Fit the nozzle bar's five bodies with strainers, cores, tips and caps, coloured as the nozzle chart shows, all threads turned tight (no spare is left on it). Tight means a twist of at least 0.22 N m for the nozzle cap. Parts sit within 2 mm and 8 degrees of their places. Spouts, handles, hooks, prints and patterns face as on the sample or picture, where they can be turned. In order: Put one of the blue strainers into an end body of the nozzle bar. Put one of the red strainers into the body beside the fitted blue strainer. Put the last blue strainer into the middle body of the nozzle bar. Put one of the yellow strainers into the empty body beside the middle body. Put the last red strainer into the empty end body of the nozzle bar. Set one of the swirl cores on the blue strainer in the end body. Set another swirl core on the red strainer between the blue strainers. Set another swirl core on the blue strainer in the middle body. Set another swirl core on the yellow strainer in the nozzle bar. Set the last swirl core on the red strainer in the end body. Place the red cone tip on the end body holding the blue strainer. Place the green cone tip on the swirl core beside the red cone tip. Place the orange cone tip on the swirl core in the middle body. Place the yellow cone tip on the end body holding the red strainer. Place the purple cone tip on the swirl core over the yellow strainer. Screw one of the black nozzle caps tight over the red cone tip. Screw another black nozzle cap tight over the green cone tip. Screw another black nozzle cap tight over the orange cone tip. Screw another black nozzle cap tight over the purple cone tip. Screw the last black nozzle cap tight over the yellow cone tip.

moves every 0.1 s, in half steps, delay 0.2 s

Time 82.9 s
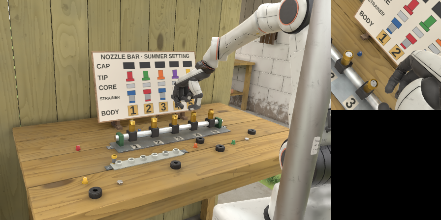C517 R532589545504600496427506568011t524544655i525590657m509562605r486557594l470555585e586491433

R604518501499506497500
R604530501499506497500
R600536499501508498500
R600538499501508498500
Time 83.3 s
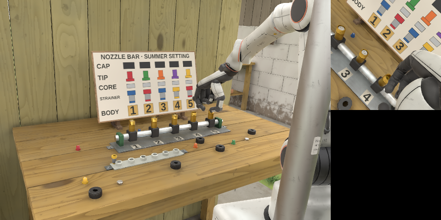C517 R555592545504600495430506572011t524544655i525590657m509562605r486557594l470555585e590490431

R600538499499506497500
R598538500499506497500
R593538501499506497500
R585534499501506498500
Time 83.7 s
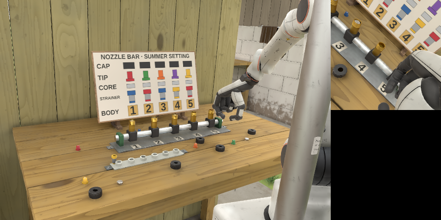C517 R575599545503600495434506575011t524544655i525590657m509562605r486557594l470555585e593490432

R566526498501504498500
R546518498501504498500
R524508499
hold
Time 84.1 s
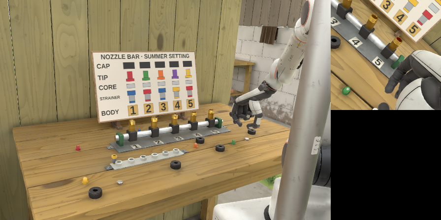C517 R594607545503600495437506578011t524544655i525590657m509562605r486557594l470555585e598492437

hold
hold
hold
hold
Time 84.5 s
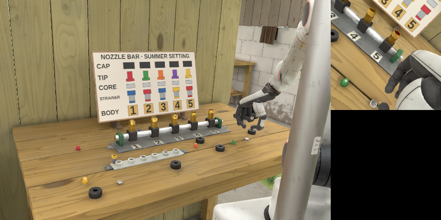C517 R596608545504600495438506578011t524544655i525590657m509562605r486557594l470555585e598492437

R498500499
hold
hold
R499498497
hold
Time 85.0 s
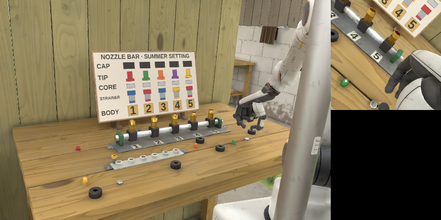C517 R596608545504600495438506578011t524544655i525590657m509562605r486557594l470555585e598492437

R499500497
R498510495
R497522492
R496530494
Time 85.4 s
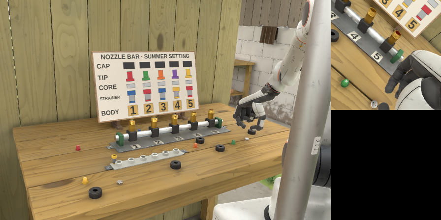C517 R596609545504600495438506578011t524544655i525590657m509562605r486557594l470555585e598492437

R496534494
R498532495500500500500
R501526498t500503500i500497500
R501520498t500506500i500494500
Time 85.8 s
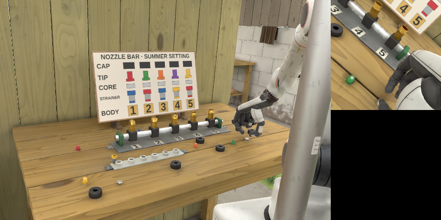C517 R595616543504600495438507578011t524544655i525590657m509562605r486557594l470555585e598493440

R501514498500500500500
R501506498i501494500
Rt500502500i501494500
Rt500502500i501494500
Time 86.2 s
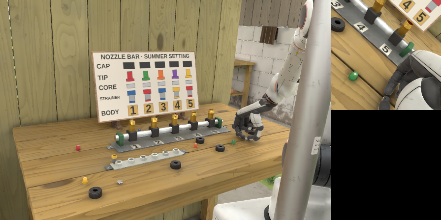C517 R595620543504600494438507578003t524549655i525584657m509562605r486557594l470555585e599494442

Rt500499499i500499499
Rt500502498i500497498m500500499r500500498l501500498
Rt501504497i501496497m500500495r500500496l501501496
Rr500500496
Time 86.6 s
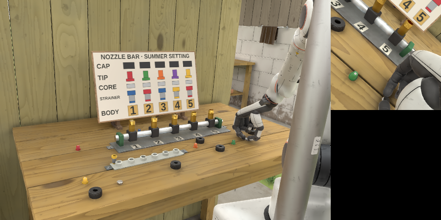C517 R595620543504600494438507578002t524548655i526581657m509562605r486557594l470555584e599494442

Rt501506498i501495498m500500495r500500496l501501496
Rm500500496r500500496l501501496
R498492499m500500496r500500496
R498482499m500500496r500501496l500501497
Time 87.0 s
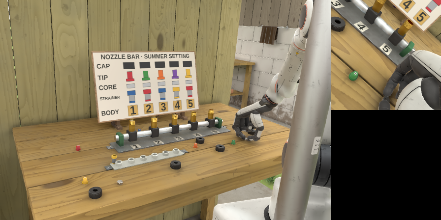C517 R595620543504600494438507578002t524549655i526581657m509562599r486557589l470557580e599494442

R496468500m500500496r499501496l500501497
R488456502m500500496r499501496l500501497
R466446507m500500496r499501496l500501497
R443442512500498500500
